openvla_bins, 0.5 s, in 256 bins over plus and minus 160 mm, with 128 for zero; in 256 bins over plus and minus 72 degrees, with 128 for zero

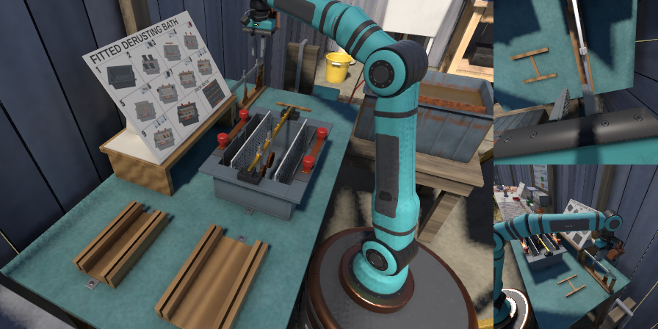R 44 -429 1167, -1 76 64, -91 -27 31, 24. Base. Camera 639, 0 -76 -65

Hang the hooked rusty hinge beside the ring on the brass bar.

127 119 169 128 128 128 56 128 128 128
